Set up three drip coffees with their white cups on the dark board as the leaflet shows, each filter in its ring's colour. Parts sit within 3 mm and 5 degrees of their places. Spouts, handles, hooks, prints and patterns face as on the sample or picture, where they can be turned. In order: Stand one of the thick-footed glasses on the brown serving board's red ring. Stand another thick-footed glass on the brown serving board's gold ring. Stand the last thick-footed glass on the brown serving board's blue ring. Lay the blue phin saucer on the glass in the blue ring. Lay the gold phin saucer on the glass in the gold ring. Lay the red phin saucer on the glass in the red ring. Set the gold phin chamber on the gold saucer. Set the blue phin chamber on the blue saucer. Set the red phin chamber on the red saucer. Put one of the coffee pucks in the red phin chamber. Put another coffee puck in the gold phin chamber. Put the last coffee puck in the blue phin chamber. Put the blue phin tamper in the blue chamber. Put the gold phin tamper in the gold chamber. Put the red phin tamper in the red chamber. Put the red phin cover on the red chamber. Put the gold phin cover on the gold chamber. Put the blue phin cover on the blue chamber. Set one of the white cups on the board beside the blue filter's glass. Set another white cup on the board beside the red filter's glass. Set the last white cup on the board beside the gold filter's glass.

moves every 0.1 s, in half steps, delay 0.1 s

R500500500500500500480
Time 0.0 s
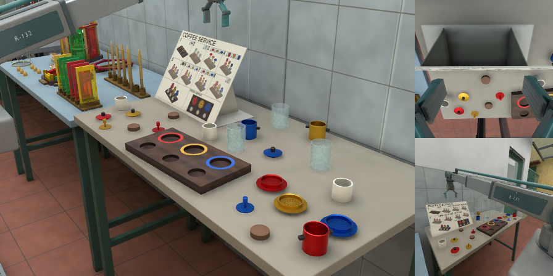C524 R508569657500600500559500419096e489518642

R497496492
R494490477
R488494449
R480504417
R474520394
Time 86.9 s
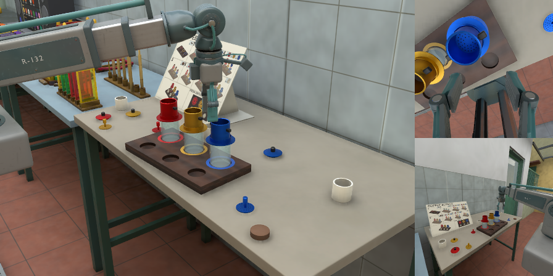C524 R502599516500600501519501402058e477546514

R552528372
R550534373
R550538373
R549542375
R549544375
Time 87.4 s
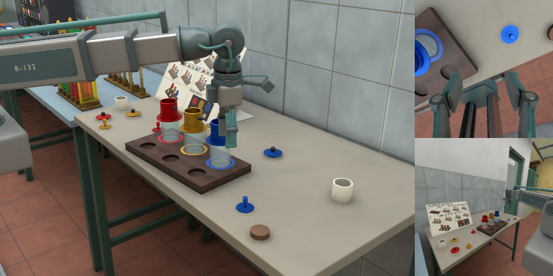C524 R511605492500600501519501402058e486551493

R549550378
R547554379
R546562383
R543570386
R539582399
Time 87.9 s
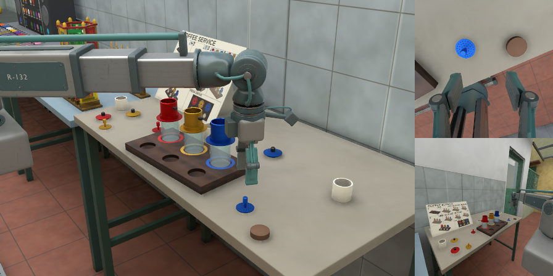C524 R522616466500600501519501402058e496559472

R533590417
R522584443499500499500
R512566467
R505542486
hold
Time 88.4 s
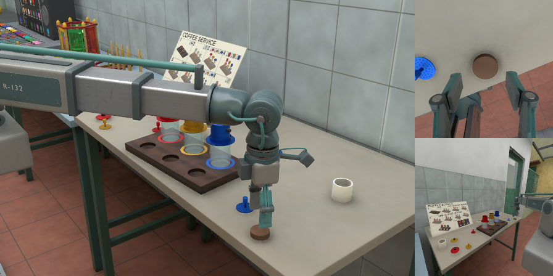C524 R527632452500600500519500402058e502573458

hold
hold
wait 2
R500514500
R500530500
R500536500
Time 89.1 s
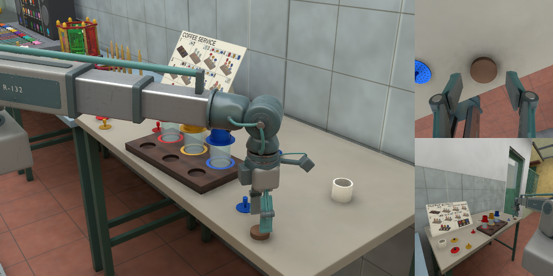C524 R527634452500600500519500402058e503575458

R500532500500500500480
R499522501
hold
hold
hold
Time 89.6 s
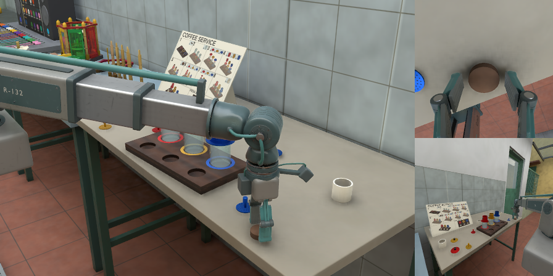C524 R527640452500600500519500402056e503580458

hold
hold
R500500500500500500496
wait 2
R500484503
R499466510
R491442536
R483426564
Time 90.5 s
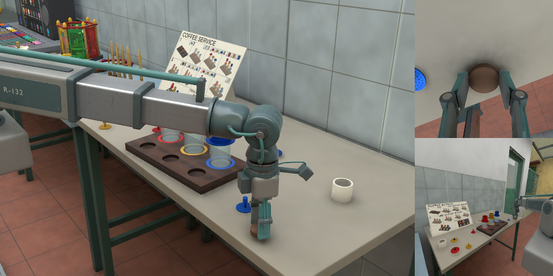C524 R527638452500600500519500402041e503579458

R475418592
R471414611
R468416619
R467418624
R467420626
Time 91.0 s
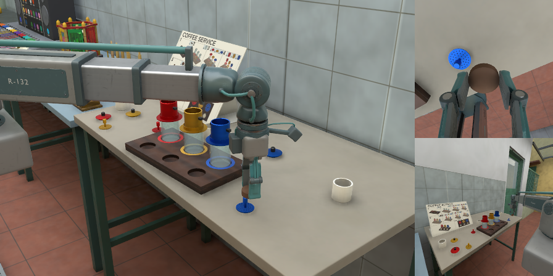C524 R522622469500600499519499402041e498565474

R467424626
R467426629
R465430631
R466434634
R464442635501500501500
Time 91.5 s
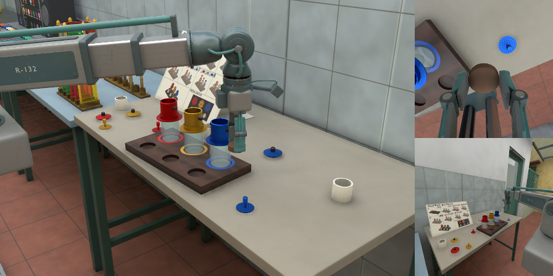C524 R516607495500600499519499402041e491552495

R466454636
R464470632
R472494607
R479512577
R489516543
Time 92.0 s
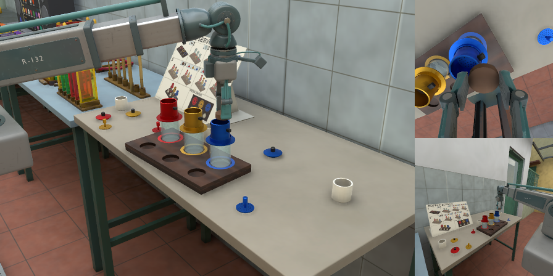C524 R509598521500600499519499402041e485545517

hold
hold
R500502500
hold
hold
R500510500
